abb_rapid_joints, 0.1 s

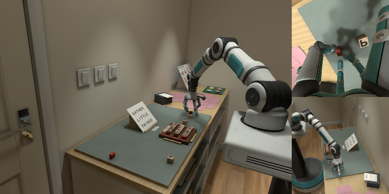R joints 52 58 69 -5 48 -67, 470 -552 58, 0 -10 -99, 95 31 -3, 42, tips 0 -29 147, 113 -37 129, 17 23 147, -17 24 147, -113 -37 129. Torso joints 702. Base. Camera 131 809 566, 45 -84 -30, -88 -47 3
MoveAbsJ [52.1,58.0,69.1,-4.8,48.3,-66.9], vmax, fine, tool0;
g_MoveTo 42.1;
Set_thumb [0.0,-28.8,146.5];
Set_index [112.8,-36.9,128.9];
Set_middle [16.8,23.4,146.7];
Set_ring [-17.4,23.9,147.1];
Set_little [-112.8,-36.7,129.1];
Set_torso [702.0];
Set_base [0.0,0.0,0.0];

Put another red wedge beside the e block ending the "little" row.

MoveAbsJ [52.1,59.0,68.8,-4.9,47.6,-66.8], vmax, fine, tool0;
g_MoveTo 33.0;
Set_thumb [0.0,-23.8,146.5];
Set_index [112.4,-36.7,129.3];
Set_middle [13.8,18.9,146.7];
Set_ring [-13.4,18.4,147.1];
Set_little [-113.3,-37.3,128.2];
Set_base [0.0,-0.1,0.0];
